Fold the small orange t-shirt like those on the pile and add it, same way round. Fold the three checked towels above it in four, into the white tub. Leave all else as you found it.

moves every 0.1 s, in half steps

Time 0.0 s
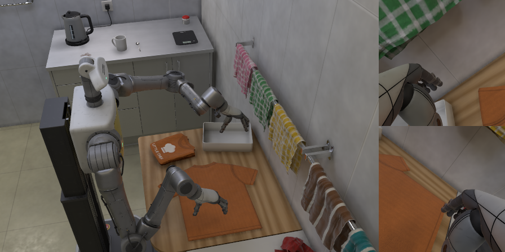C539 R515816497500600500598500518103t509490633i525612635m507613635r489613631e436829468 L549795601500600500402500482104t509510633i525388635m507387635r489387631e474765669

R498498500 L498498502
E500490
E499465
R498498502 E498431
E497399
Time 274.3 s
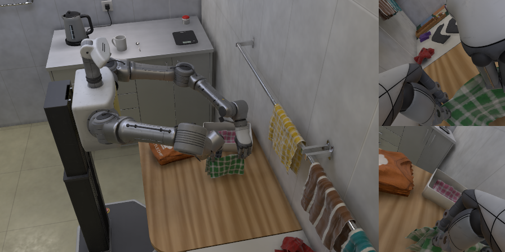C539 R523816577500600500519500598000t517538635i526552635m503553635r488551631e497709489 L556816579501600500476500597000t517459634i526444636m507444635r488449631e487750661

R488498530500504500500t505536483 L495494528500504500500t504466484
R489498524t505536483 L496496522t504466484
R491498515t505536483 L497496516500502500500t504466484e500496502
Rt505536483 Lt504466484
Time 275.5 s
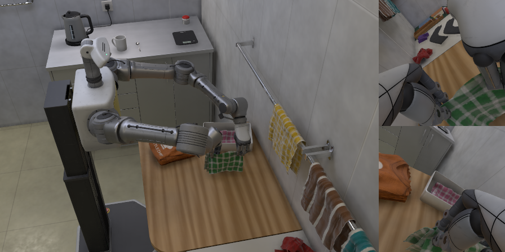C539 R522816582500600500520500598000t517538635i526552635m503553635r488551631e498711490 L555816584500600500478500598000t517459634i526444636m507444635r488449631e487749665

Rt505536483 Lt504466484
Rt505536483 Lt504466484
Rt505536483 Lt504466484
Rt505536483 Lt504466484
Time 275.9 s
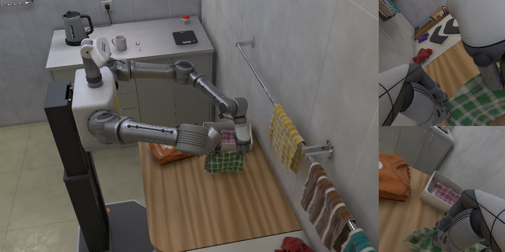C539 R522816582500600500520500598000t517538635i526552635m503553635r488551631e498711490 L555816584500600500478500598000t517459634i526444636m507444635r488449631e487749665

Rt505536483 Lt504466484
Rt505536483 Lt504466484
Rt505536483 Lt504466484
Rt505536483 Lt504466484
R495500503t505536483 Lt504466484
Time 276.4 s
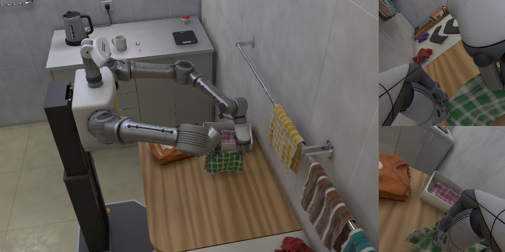C539 R522816582500600500520500598000t517538635i526552635m503553635r488551631e498711490 L555816584500600500478500598000t517459634i526444636m507444635r488449631e487749665

R495500507500502502500t505536483 L501498508t504466484
R494500513t505536483 L499498514t504466484
R494500521500504500500t505536483 L500498522t504466484
R495500528t505536483 L501498527t504466484
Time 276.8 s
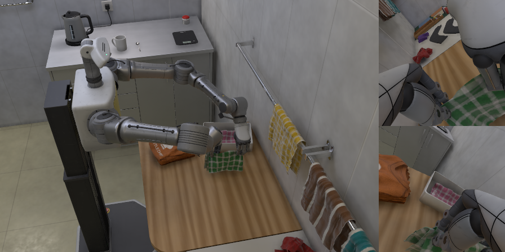C539 R522816584500600500522500598000t517538635i526552635m503553635r488551631e499712492 L555816586500600500478500598000t517459634i526444636m507444635r488449631e486749666

R494500531500504500500t505536483 L501498529500498498500t504466484
R496502534t505536483 L501498529t504466484
R496502534500504500500t505536483 L502498531t504466484
R496502534500504500500t505536483 L502500531t504466484
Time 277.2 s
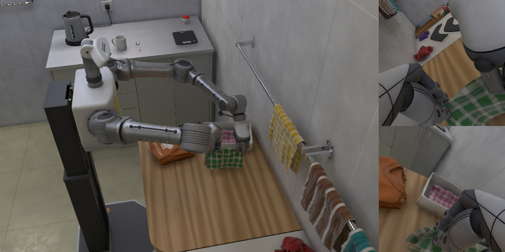C539 R522816590500600500523500597000t517538635i526552635m503553635r488551631e502715496 L556816590501600500477500597000t517459634i526444636m507444635r488449631e485750670

R496504534500504500500t505536483 L502500531500498500500t504466484
R496504534500504500500t505536483 L504500531t504466484
R496504534500506500500t505536483 L504502531t504466484
R496504534t505536483 L504502531t504466484
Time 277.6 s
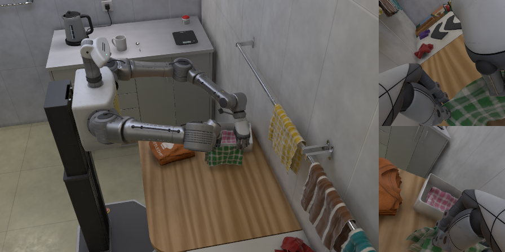C539 R523817596500600500526500597000t517538635i526552635m503553635r488551631e504718501 L556817596500600500477500597000t517459634i526444636m507444635r488449631e484751674

R498506532500504500500t505536483 L504502533t504466484
R498506532500504500500t505536483 L504502533500498500500t504466484
R496506532500504500500t505536483 L504502531t504466484
R496506532500504500500t505536483 L504504531t504466484e499500504
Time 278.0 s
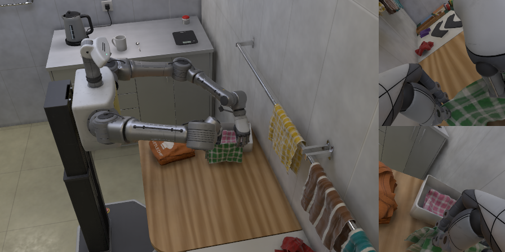C539 R523819603500600500528500596000t517538635i526552635m503553635r488551631e506720506 L557819603500600500476500597000t517459634i526444636m507444635r488449631e483752677

R499508530t505536483 L506506532t504466484
R500510533t505536483 L506508532t504466484
R500512531t505536483 L508510532t504466484
R500516531t505536483 L508512532t504466484
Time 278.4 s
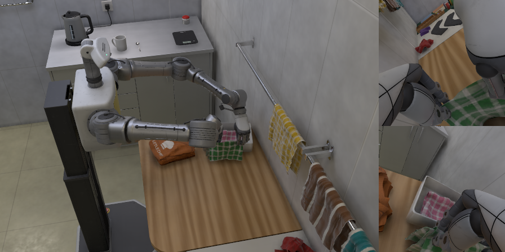C539 R525821610500600500529500596000t517538635i526552635m503553635r488551631e508723511 L558821609500600500476500597000t517459634i526444636m507444635r488449631e482752679

R501516529t505536483 L507514530t504466484
R501516529t505536483 L507512530t504466484
R501514529t505536483e507512538 L507510530t504466484
R499512530t505536483 L506508532t504466484
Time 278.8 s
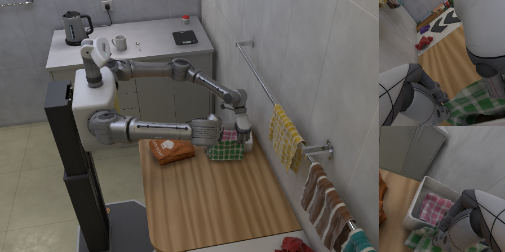C539 R526824615500600500529500596000t517538635i526552635m503553635r488551631e509726518 L560824614500600500476500597000t517459634i526444636m507444635r488449631e481754680

R498508532t505536483 L506506534t504466484
R498504532t505536483 L506502534t504466484
R498502532t505536483 L506500534498498498500t504466484
R498502532498500500500t505536483 L504500533t504466484
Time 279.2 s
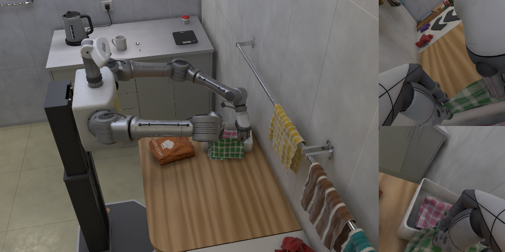C539 R527826622500600500529500596000t517538635i526552635m503553635r488551631e510727524 L561826621500600499476500597000t517459634i526444636m507444635r488449631e480756682

R498504534t505536483 L504500535t504466484
R496502534t505536483 L504500535t504466484
R496502532t505536483 L504500535498500500500t504466484
R496504532498502500500t505536483 L504500533t504466484
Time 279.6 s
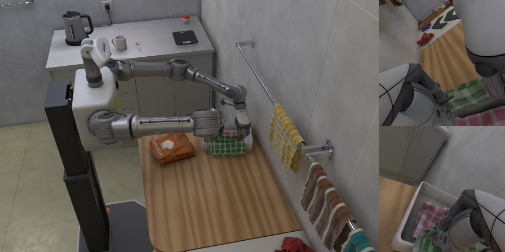C539 R528827629500600499529501596000t517538635i526552635m503553635r488551631e511727532 L561827628500600498475502597000t517459634i526444636m507444635r488449631e479757685

R496506532t505536483 L502502533t504466484e503498496
R494506533t505536483 L502504533t504466484
R496506534500500500500t505536483 L502504535t504466484
R494508533t505536483 L500504533498500500500t504466484
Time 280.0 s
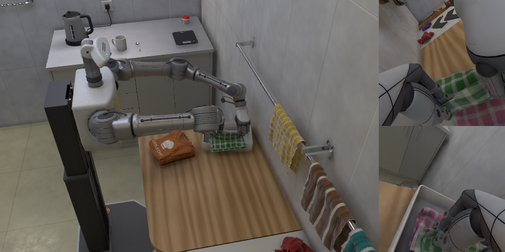C539 R528828634500600497530503596000t517538635i526552635m503553635r488551631e510728539 L562828633500600498475502597000t517459634i526444636m507444635r488449631e478757687

R494508531t505536483 L500506533t504466484
R495508530498502500500t505536483 L502508533t504466484
R495510530t505536483 L500508531t504466484
R495512530t505536483 L501508529498500498500t504466484
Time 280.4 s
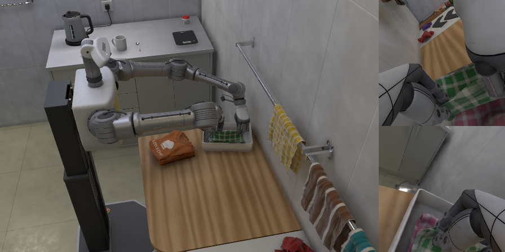C539 R528830642500600496530504595000t517538635i526552635m503553635r488551631e510729547 L562830641500600497475503597000t517459634i526444636m507444635r488449631e477759688

R495514530500500500500t505536483 L501510529t504466484
R495514530498500500500t505536483 L500512531t504466484
R493516529t505536483 L501514529500500500500t504466484
R493518525t505536483 L501514527498500500500t504466484
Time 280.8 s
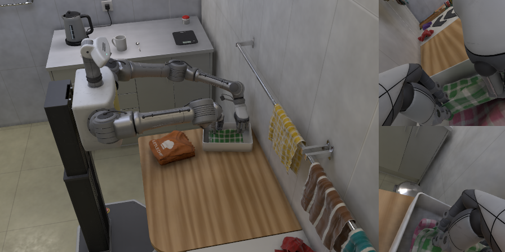C539 R529833648500600495529505595000t517538635i526552635m503553635r488551631e508731554 L562834647500600496476504597000t517459634i526444636m507444635r488449631e476761688

R494520521498500500500t505536483 L500516520t504466484
R495522517t505536483e490510543 L501518516t504466484
R492522513t505536483 L500520512498500500500t504466484
R492520509500502502500t505536483 L498518510t504466484
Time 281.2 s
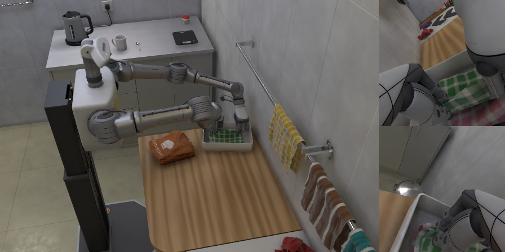C539 R529838652500600494529506596000t517538635i526552635m503553635r488551631e506733561 L563838651500600494476506597000t517459634i526444636m507444635r488449631e477764686

R493516505498502502500t505536483 L499512504t504466484
R493512503t505536483 L500506502t504466484
R492504501t505536483 Lt504466484
Rt505536483 Lt504466484
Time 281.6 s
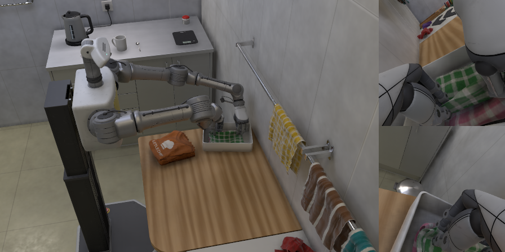C539 R529841653499600493530507595000t517538635i526552635m503553635r488552631e506734564 L563841652500600493476507597000t517459634i526444636m507444635r488449631e477765684

Rt505536483 Lt504466484
R492500499t505536483 Lt504466484
Rt504534485i494482492m502491495r501497499 L498494498t504468485i495520491m499510495r500499500
R492498499502500500500t502521491i498497498m502498497r500504500 L497492495t502481492i497509495m499502497r500492501
R492496497504500501500t500502498i500509500m502511500r500512500 L495490495502500498500t499500498i500493499m499491499r500482502
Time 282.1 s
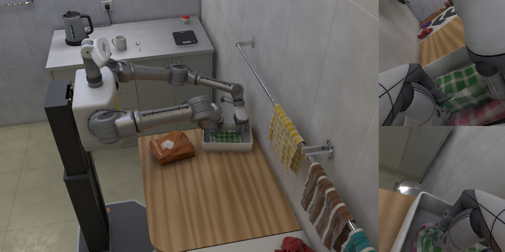C539 R529841653500600493529507595000t516538635i526552635m505553635r489552631e506734563 L563841652500600493476506597000t517459634i524443636m507444635r488448631e477765684

R492496497504500501500t499492500i500517500m501512500r500516500 L495488495t498510500i501487500m500488500r500482500
R494494497504500499500t498488501i500517500m501515500r501512500 L496488497502500498500t498513501i500485500m500487501
R496492497i499512500m501510500r500509500 L496488497i500490500m500492501
R496492497t499497500i499503500m501505500 L496490497t499504500i500497499m500497500e506488489
